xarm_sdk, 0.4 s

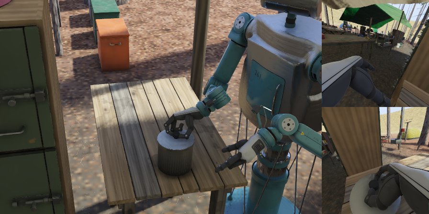R 534 15 132, 57 45 -69, 59 -81 -3, 12, tips 22 27 107, 23 63 108, 6 45 63. L 500 261 204, 56 -56 -61, -71 -71 0, 62, tips 15 5 125, 15 -99 126, 6 -44 74. Base. Camera 1117 1037 992, -39 -76 -53, -90 44 2
right.set_servo_cartesian([534.2, 15.1, 132.1, -177.4, -46.4, 34.4])
right.set_gripper_position(103)
right.move_thumb(22.0, 27.4, 106.7)
right.move_index(23.0, 63.1, 108.2)
right.move_middle(6.1, 45.0, 62.5)
left.set_servo_cartesian([500.0, 260.8, 203.6, -179.9, -52.2, -45.1])
left.set_gripper_position(545)
left.move_thumb(14.9, 5.0, 124.9)
left.move_index(15.0, -99.2, 125.6)
left.move_middle(6.3, -43.9, 73.9)
base.move(0.0, 0.0, 0.0)

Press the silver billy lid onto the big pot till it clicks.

right.set_servo_cartesian([533.6, 14.1, 122.0, -176.9, -45.4, 34.1])
right.set_gripper_position(0)
right.move_thumb(19.5, 42.6, 99.0)
right.move_index(21.8, 45.1, 97.7)
right.move_middle(6.1, 45.0, 62.4)
left.set_servo_cartesian([501.0, 260.9, 202.9, -180.0, -52.2, -45.1])
left.set_gripper_position(548)
left.move_thumb(14.9, 5.2, 124.8)
left.move_index(15.1, -98.2, 125.7)
left.move_middle(6.3, -43.9, 74.0)
